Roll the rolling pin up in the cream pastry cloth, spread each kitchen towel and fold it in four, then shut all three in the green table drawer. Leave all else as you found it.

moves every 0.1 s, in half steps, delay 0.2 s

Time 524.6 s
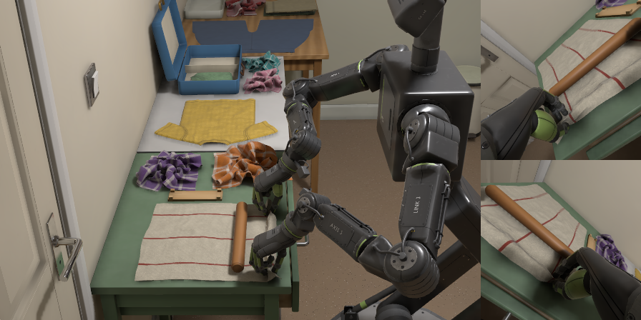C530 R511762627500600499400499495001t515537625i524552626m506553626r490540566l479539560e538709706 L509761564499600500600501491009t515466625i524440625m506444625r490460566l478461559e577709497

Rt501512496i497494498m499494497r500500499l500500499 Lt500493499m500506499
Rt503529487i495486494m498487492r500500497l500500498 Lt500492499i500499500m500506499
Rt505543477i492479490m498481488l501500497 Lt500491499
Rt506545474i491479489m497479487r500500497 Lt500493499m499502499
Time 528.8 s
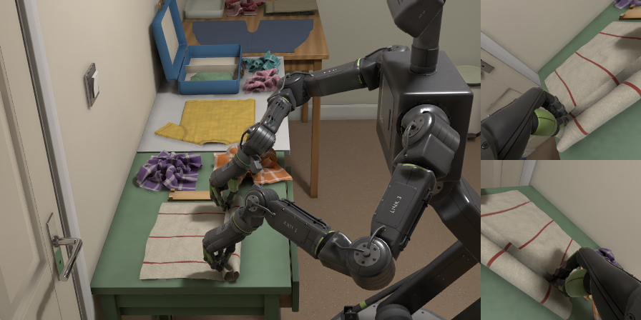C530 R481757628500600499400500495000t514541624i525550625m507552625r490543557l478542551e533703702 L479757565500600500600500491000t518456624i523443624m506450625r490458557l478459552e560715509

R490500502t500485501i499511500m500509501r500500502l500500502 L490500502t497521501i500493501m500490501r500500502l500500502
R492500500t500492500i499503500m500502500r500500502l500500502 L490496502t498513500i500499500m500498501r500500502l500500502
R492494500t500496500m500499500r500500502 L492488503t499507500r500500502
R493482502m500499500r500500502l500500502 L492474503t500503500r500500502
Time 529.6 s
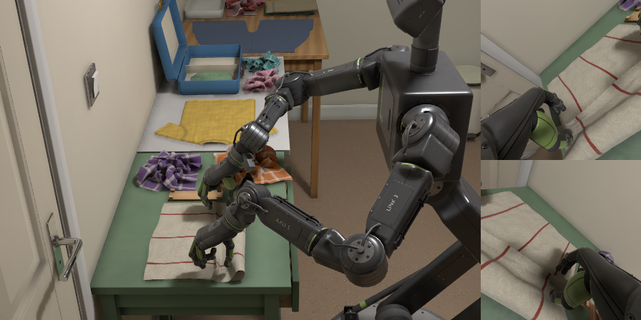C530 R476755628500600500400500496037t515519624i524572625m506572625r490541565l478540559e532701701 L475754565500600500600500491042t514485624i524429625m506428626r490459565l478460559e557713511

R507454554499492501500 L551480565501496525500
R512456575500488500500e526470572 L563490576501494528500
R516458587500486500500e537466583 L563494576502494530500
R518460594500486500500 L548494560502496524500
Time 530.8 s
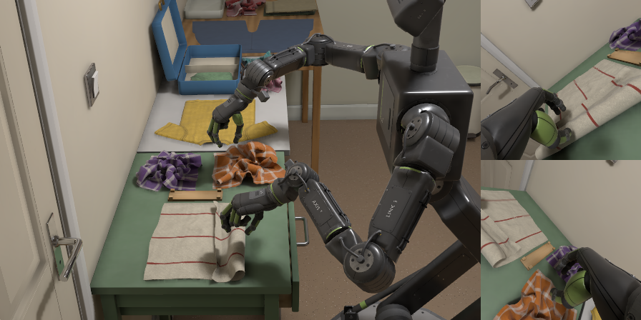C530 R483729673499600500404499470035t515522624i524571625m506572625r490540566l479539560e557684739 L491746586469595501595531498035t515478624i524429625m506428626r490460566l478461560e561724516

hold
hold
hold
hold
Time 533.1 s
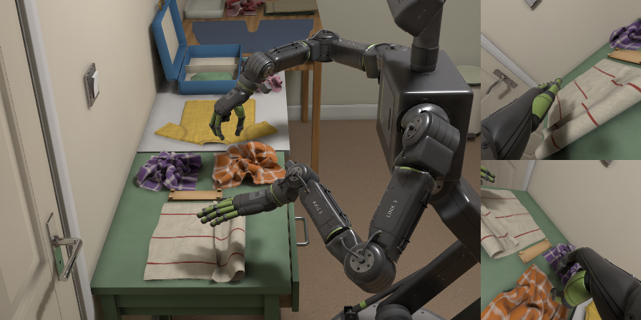C530 R484727678499600500405500468035t515522624i524571625m506572625r490540566l479539560e561683742 L491747586469595501595531498030t556397576i527358599m504347602r482357599l461379587e562724516

Re497490500 L556564551500500517500
L556568551500500517500t500500499
L546562541500500514500
L529552525500502508500
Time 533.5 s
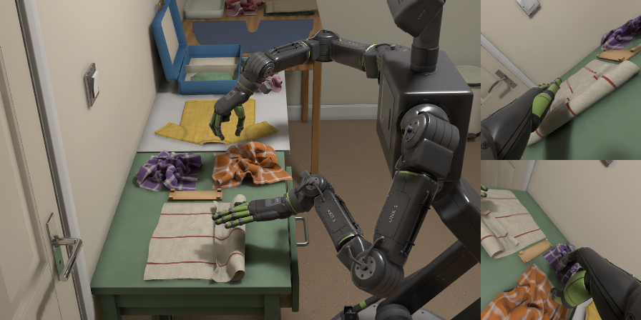C530 R484727678499600500405500468035t515522624i524571625m506572625r490540566l479539560e560682742 L500757595459591501591541498028t556397575i526360601m504347602r482355597l460377585e568733521

L514540511
L506526503500500503500e507500504
L501512499
Li501500500
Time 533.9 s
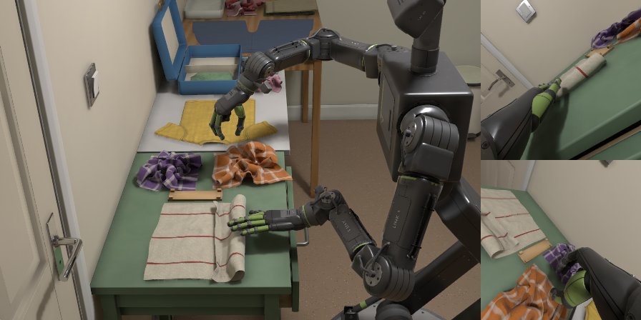C530 R484727679499600500405500468035t515522624i524571625m506572625r490540566l479539560e560682742 L506769601453588501588547497028t556396574i526360601m504347602r482355597l460377585e574740526

L503504497500500497500i501500499
Li501500498
Li501498496
Li501498496
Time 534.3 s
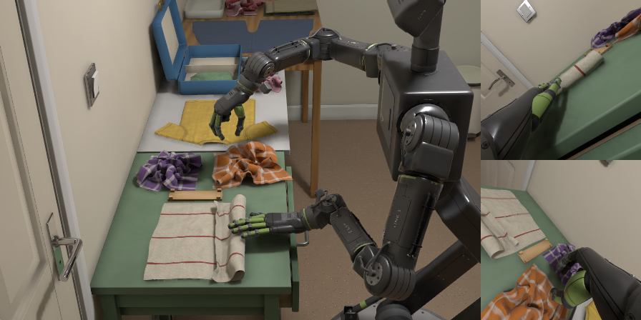C530 R484727679499600500405500468035t515522624i524571625m506572625r490540566l479539560e560682742 L506771602452588501588548498029t556396574i526357598m504347602r482355597l460377585e575739526

Li501500497
Li501500497
Li500499496
Li500500498
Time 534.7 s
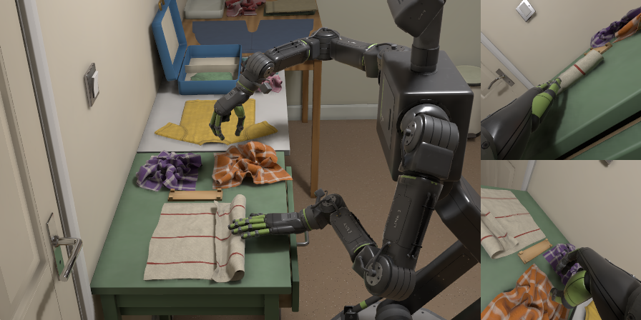C530 R484727678500600500405500468035t515522624i524571625m506572625r490540566l479539560e560682742 L506771601453588501588547498030t556396574i527356596m504347602r482355597l460377585e575739526

L501498499i500501502
L496500499i500502504
L487502499
L472504501i499502503
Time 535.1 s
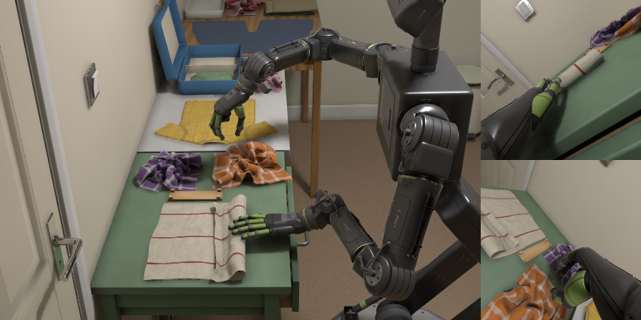C530 R484727679499600500405500468035t515522624i524571625m506572625r490540566l479539560e560682742 L506771601453588501588547498030t556396574i527356594m504347602r482355597l460377585e575739526

L453502500i499501502
L442502500
L432502499l500502502
L428500500i500499500l500503503
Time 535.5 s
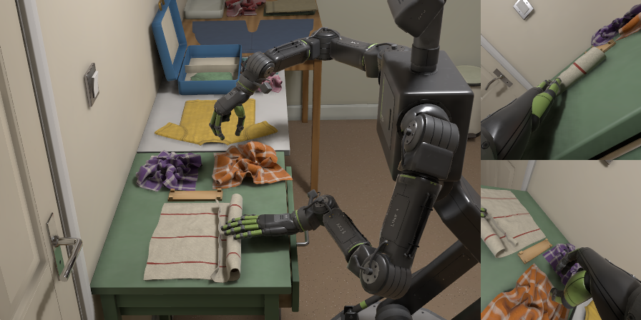C530 R484727679499600500405500468035t515522624i524571625m506572625r490540566l479539560e560682742 L500772602453588501588547498029t556396574i527357597m504347602r482355597l460375583e572739528

L426502499t500501502l500501501
L425506498t500502504
L425506498i500499499
L428506498t502502504i500499498
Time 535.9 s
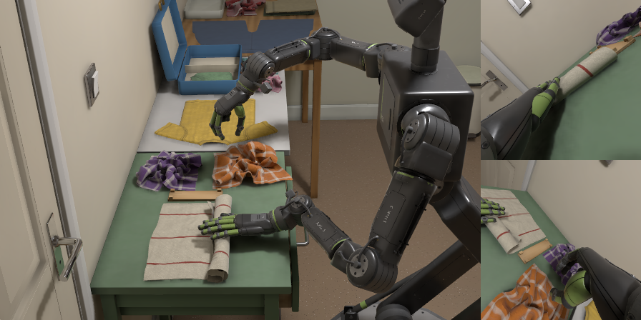C530 R484727679499600500405499468035t515522624i524571625m506572625r490540566l479539560e560682742 L484771602452588502588548498028t555395571i526356597m504347602r482355597l460378586e565737532

L428508498t501503504
L426508499497498497500t500502504
L426506496t497501504i501499498
L428508495497500497500t494499502i501499498
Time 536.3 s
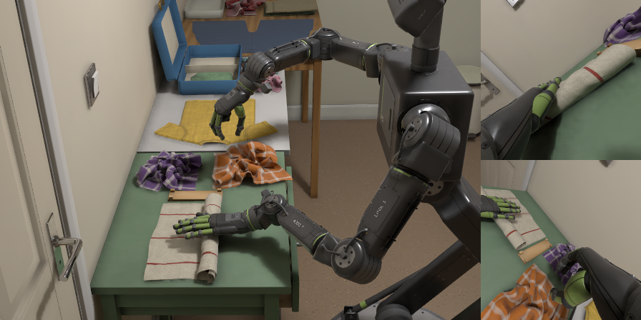C530 R484727679499600500405499468035t515522624i524571625m506572625r490540566l479539560e560682742 L468770603452588502588548498029t557396573i526357598m504347602r482355597l460377585e557735537

L426510496t497500501
L431506497t500501500
L438502499t505501500
L450502500t506501499
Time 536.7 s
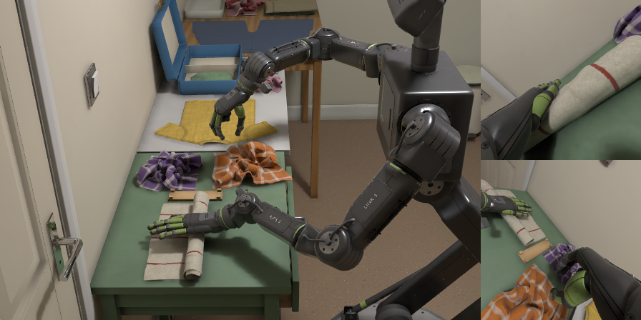C530 R484727679499600500405500468035t515522624i524571625m506572625r490540566l479539560e560682742 L451770603454589501589546498028t551396577i527359600m504347602r482355597l460377585e548731545

L466502501t505500498i500497497
L484500499
R503496497 L496498499500500503500i500497496
Lt500499499i500498497
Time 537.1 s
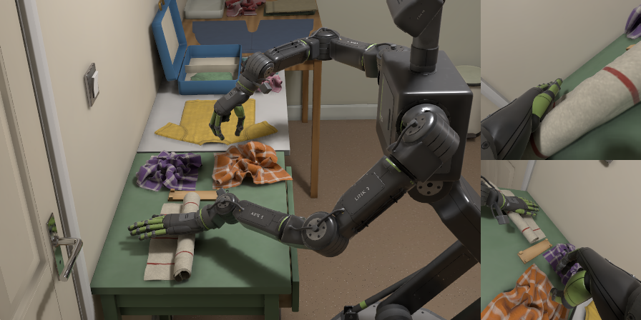C530 R484727679500600500405500468035t515522624i524571625m506572625r490540566l479539560e560682742 L439770603455589501589545498030t557397576i527358600m504347602r482355597l460377585e542727552

Lt499499499i500500499
Li500501501
Lt498499500
L503494500t501500500
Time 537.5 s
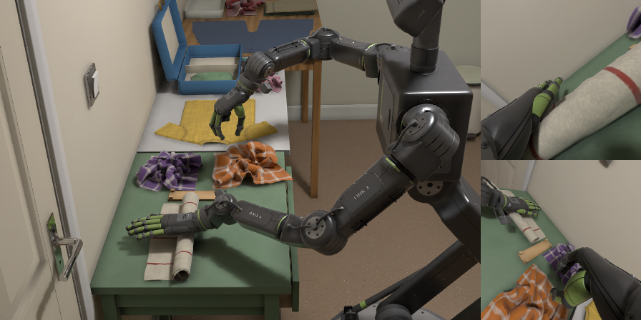C530 R484727678499600500405500468035t515522624i524571625m506572625r490540566l479539560e561682742 L439770603454589501589546498030t557396574i527356596m504347602r482355597l460377585e541727552

L503486500t501500500
L506474497t499500500
L511462497t500500501
L530462498
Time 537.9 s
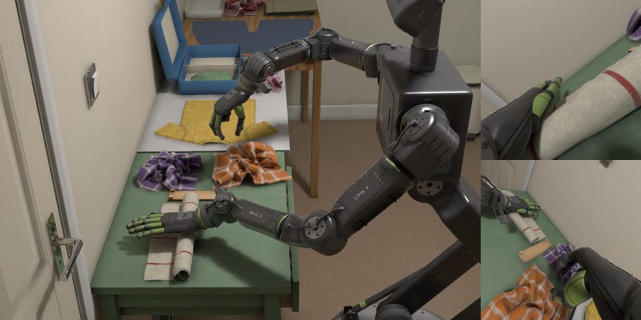C530 R484727679499600500405500468035t515522624i524571625m506572625r490540566l479539560e561682742 L439769603454589501589546498030t558396574i527357597m504347602r482355597l460377585e542727552

L557472499t499500500e520508461
L579486495e534518455
L595494496e544526456
L602500497501498501500e549528461
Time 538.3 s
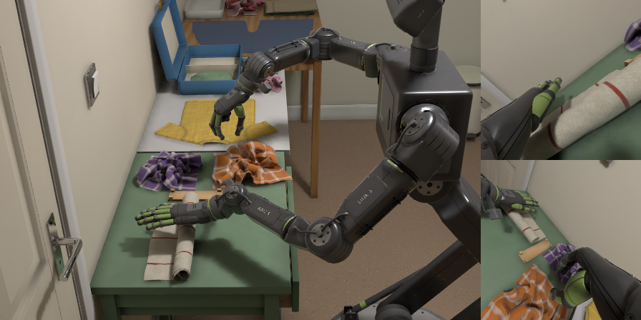C530 R484727679499600500405500468035t515522624i524571625m506572625r490540566l479539560e561681742 L448762603454589501589546498030t556396574i527357597m504347602r482355597l460377585e544728546

L599502498e547524465
L581502499500500500500
L557500499
L532500498
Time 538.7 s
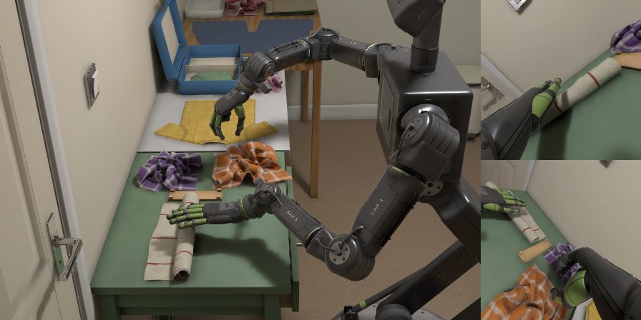C530 R484727679499600500405500468035t515522624i524571625m506572625r490540566l479539560e561682742 L468762602453588501588547499030t556396574i527357597m504347602r482355597l460377585e554733537

L513500498
hold
hold
L499508499
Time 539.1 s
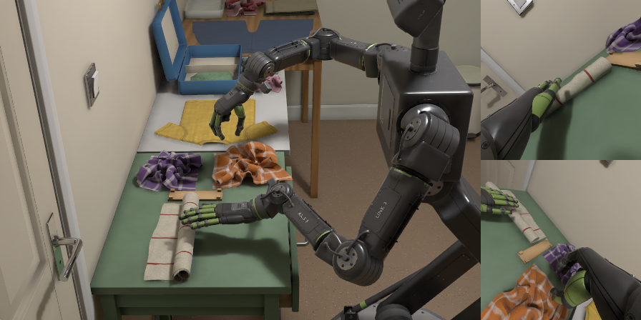C530 R484727678499600500405500468035t515522624i524571625m506572625r490540566l479539560e560682742 L474762602453588501588547499030t556396574i527357597m504347602r482355597l460377585e559735534

L497518497499500501500
L497526497
L499530499500502500500
L501526499
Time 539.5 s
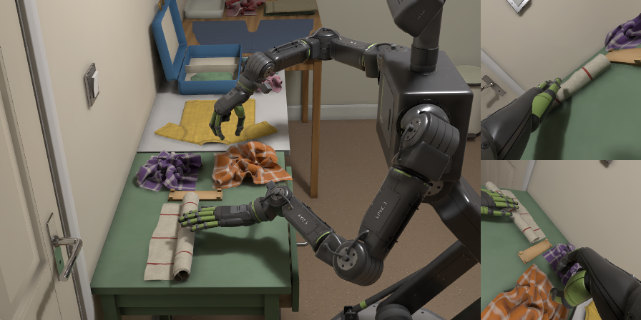C530 R484727678499600500405500468035t515522624i524571625m506572625r490540566l479539560e560682742 L473765602453588500588547498030t556396574i527357597m504347602r482355597l460377585e559736535

L501516499
L501506499
hold
hold
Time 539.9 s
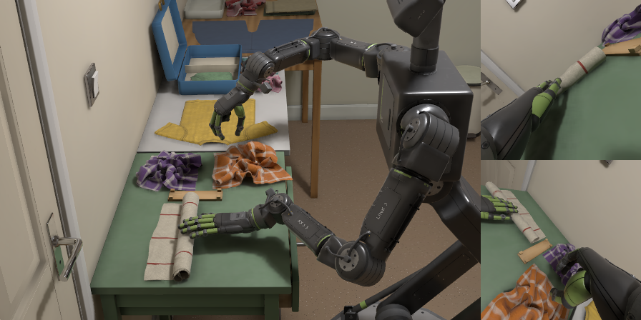C530 R484727678499600500405500468035t515522624i524571625m506572625r490540566l479539560e560682742 L473770602453588501588547498030t556396574i527356596m504347602r482355597l460377585e560737536

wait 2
L501500499
hold
L501502499
L497502500
L490500499i499502502
L477500498
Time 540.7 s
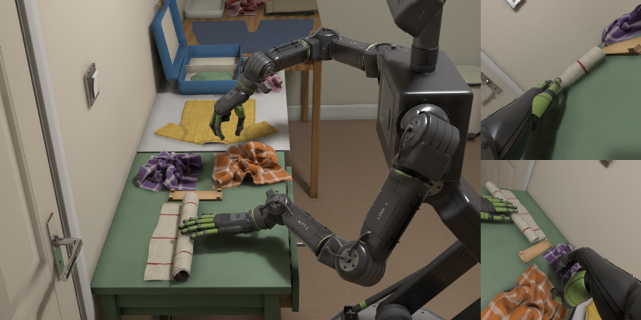C530 R484727679499600500405500468035t515522624i524571625m506572625r490540566l479539560e560682742 L473771602453588501588547498030t556396574i527356596m504347602r482355597l460377585e560737536

L462500500
L448500500i500502502
L438500499
L435502499i501500501
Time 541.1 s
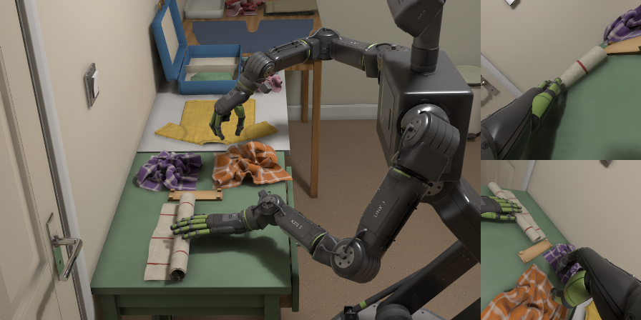C530 R484727678499600500405500468035t515522624i524571625m506572625r490540566l479539560e560682742 L466771602453588501588547498030t556396574i526357597m504347602r482355597l460376584e558736538

L434500500i501499499l501502502
L435500499t500500501i500499499
L433502497t500501503
L433504497l500499500
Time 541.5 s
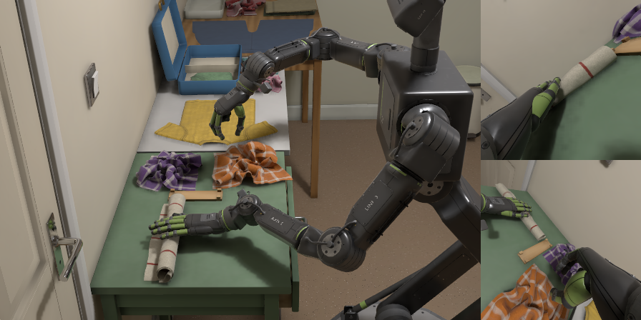C530 R484727678499600500405500468035t515522624i524571625m506572625r490540566l479539560e560682742 L452770603452588501588548498028t555395572i527357598m504347602r482355597l460378586e550733545

L433504497499498499500t500502503
L438504496t501503503
L445504497t501503504
L458506498499500499500
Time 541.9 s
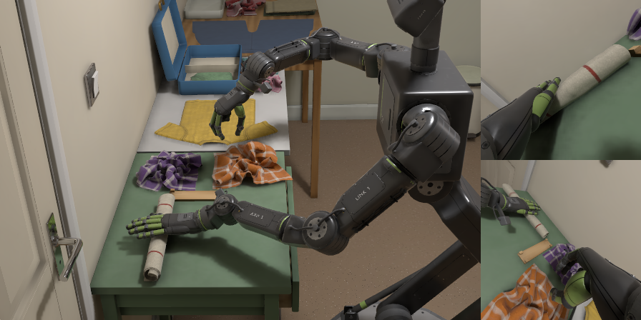C530 R484727679499600500405500468035t515522624i524571625m506572625r490540566l479539560e560682742 L437770603452588502588548498028t554395573i527356597m504347602r482355597l460377585e542728554

L474506498
L487504496t502501501
hold
hold
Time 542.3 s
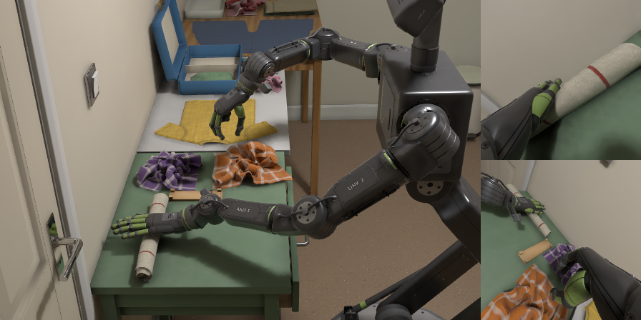C530 R484727679499600500405500468035t515522624i524571625m506572625r490540566l479539560e560682742 L428770603453588502588547498031t555397576i527356597m504347602r482355597l460377585e537723562

L504506496
Lt500500499
L503500494
L504492496t501500499
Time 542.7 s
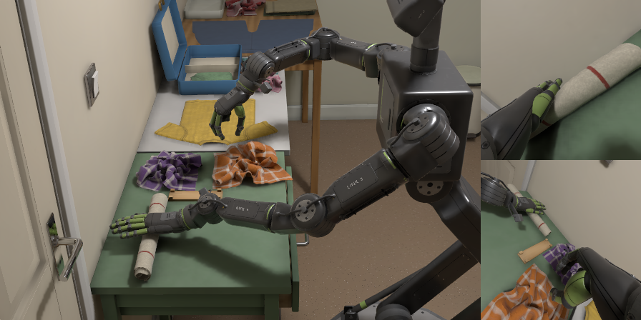C530 R484727679499600500405500468035t515522624i524571625m506572625r490540566l479539560e560682742 L428770604453588502588547498031t556397576i527356597m504347602r482355597l460377585e536722563

L504476498
L504454498
L511434494500500494500t499499500
L525424491500500489500
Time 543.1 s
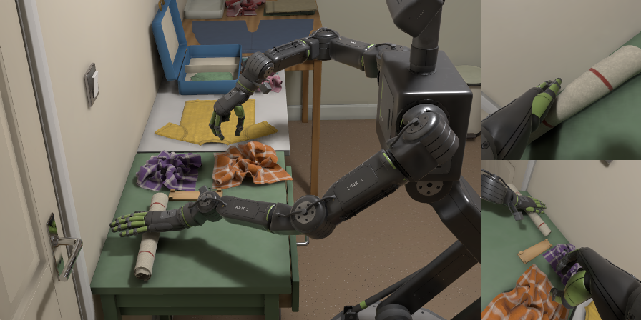C530 R484727679500600500405500468035t515522624i524571625m506572625r490540566l479539560e560682742 L428766603453588501588547498030t557397575i527356597m504347602r482355597l460377585e536722561

L539420488498498482500e490472452
L549420486499500475500
L548430488499500475500
L537452491500500480500
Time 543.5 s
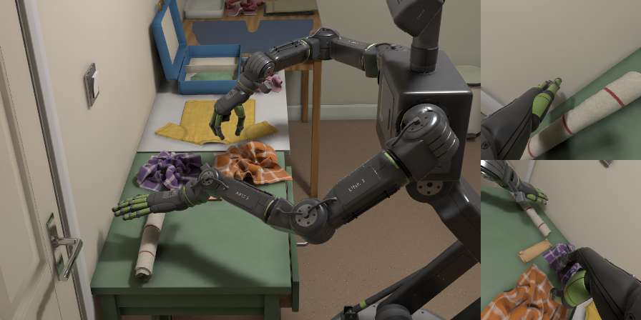C530 R484727678499600500405500468035t515522624i524571625m506572625r490540566l479539560e561681742 L434751601463593500593537498030t556396575i527356597m504347602r482355597l460377585e535718552

L521472495500500489500t501500500
L508488494
L503494497t499500500
Lt497499500
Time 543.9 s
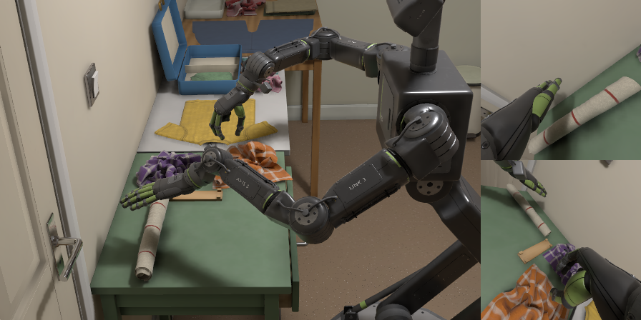C530 R484727679499600500405500468035t515522624i524571625m506572625r490540566l479539560e561681742 L441742600474597500597526498030t557397575i527356597m504347602r482355597l460377585e533714547

hold
Lt499499500
Lt502500500l499498497
Lt511507502i500505505m500502502r500502502
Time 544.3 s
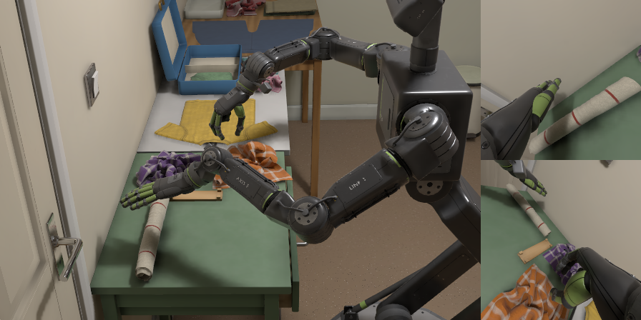C530 R484727679499600500405500468035t515522624i524571625m506572625r490540566l479539560e561681742 L441742600474597500597526498029t554396575i527356597m504347602r482355597l460377585e533714546

Lt522528517i499516515m501513511r501520515l500507506
Lt516557535i498524520m502529519r504572519l506542520
Lt485581544i498530520m502535518r507597484l515575502
Lt440587531m501531511r506572454l517571466
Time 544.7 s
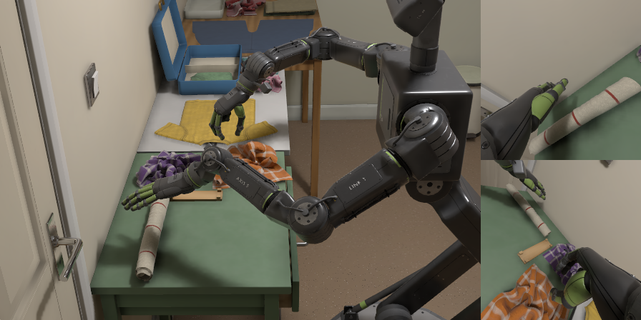C530 R484727678499600500405500468035t515522624i524571625m506572625r490540566l479539560e561681742 L441742600474597500597526498037t572413585i526367608m505356610r483370610l460383592e533714547

Lt445559513i499513506m500518504r503528453l505537458
Lt469530499r501504477l506507473
Lt491511497r500501494l504500494
Lt495504498r500500498l502500497
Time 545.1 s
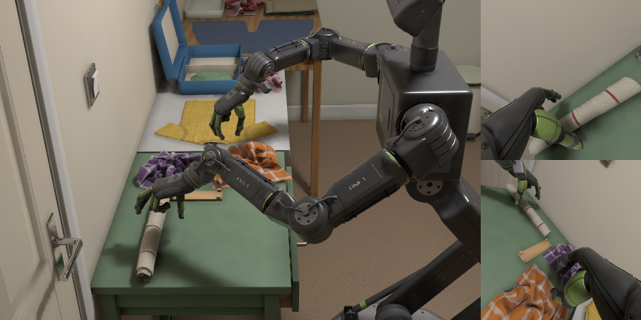C530 R484727679499600500405500468035t515522624i524571625m506572625r490540566l479539560e561681742 L441742600474597500597526498096t522506625i524393624m506392625r490459570l477462565e533714547

Lt496501499r500500499l501499498
Lt497500500l500500498
Ll500500499
hold
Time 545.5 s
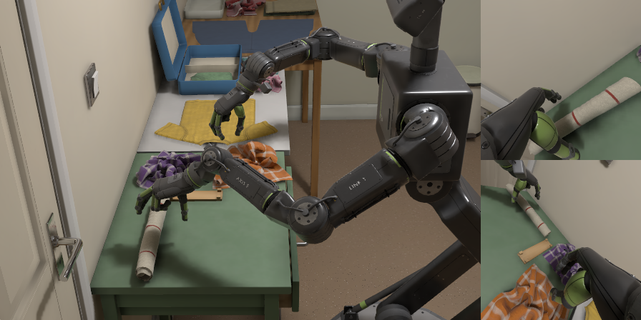C530 R484727679499600500405500468035t515522624i524571625m506572625r490540566l479539560e561681742 L441742600474597500597526498096t516512623i524394624m506393625r490460566l479461560e533714547

hold
Lt500498501i500503501m500503500
Lt500489501i500516501m500513500
Lt500489501m500513500
Lt500487500i500512500m500513500
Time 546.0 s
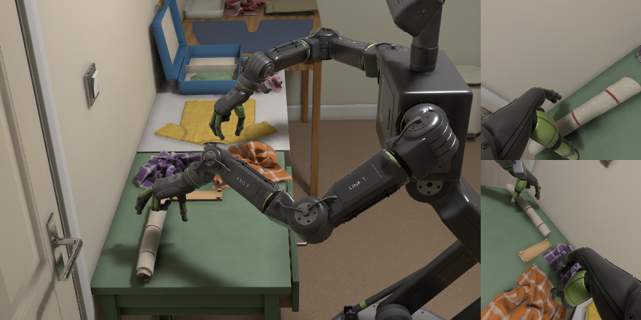C530 R484727679499600500405500468035t515522624i524571625m506572625r490540566l479539560e561681742 L441742600474597500597526498096t515512623i524395624m506394625r490460566l478461560e533714547

Lt500490500i500505500m500506500
Lt500494500m500505500
Lt500493500i500504500m500504500
Lt500499500i500501500m500501500
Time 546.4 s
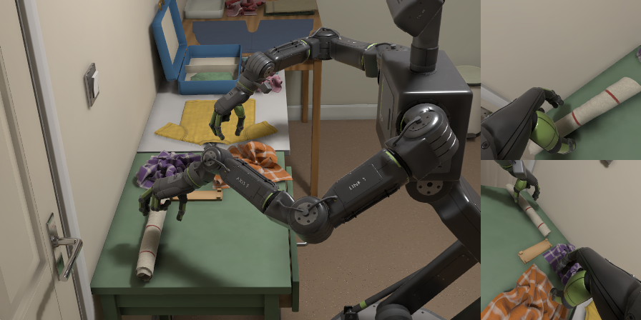C530 R484727679499600500405500468035t515522624i524571625m506572625r490540566l479539560e561681742 L441742600474597500597526498070t515496624i524412625m506410625r490460566l478461560e533714547

Lm500501500
L499502499
L496508499500500503500
L490514499500500506500
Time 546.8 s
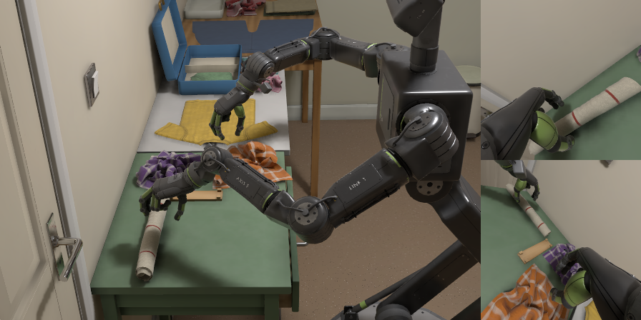C530 R484727679499600500405500468035t515522624i524571625m506572625r490540566l479539560e561681742 L441742600474597500597526498064t515492624i524415625m506413625r490460566l478461560e533714547

L487520499502502507500
L487518499
L492514500502500504500
L496506499
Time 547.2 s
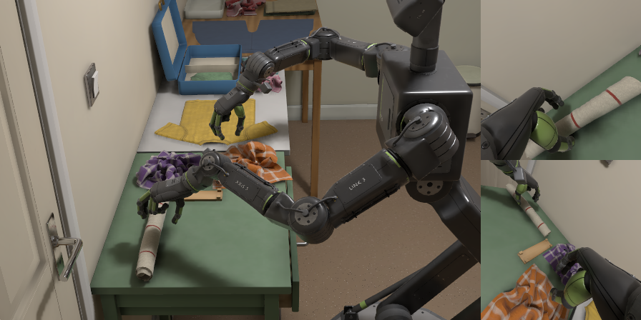C530 R484727679499600500405500468035t515522624i524571625m506572625r490540566l479539560e561681742 L439745600471596500596529498064t515493624i524414625m506413625r490460566l478461560e534715548

hold
hold
hold
hold
hold
